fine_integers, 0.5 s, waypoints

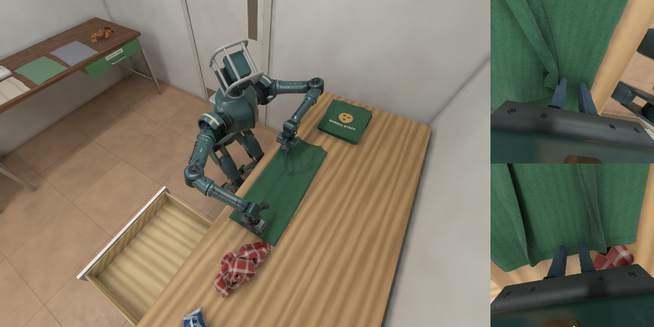R 527 -434 822, 6 1 -100, 99 14 6, 23. L 356 55 827, -4 -1 -100, -99 -14 4, 22. Base. Camera 759 -712 1902, -40 41 -82, 75 66 -4
52690,-43399,82184,20340,23400,735,2262,35583,5533,82714,23541,-20366,-372,2194,0,0,0

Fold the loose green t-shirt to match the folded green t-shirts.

51774,-42501,89460,20601,23693,22,3302,34965,6385,89266,23431,-20268,-461,3258,-11,14,0
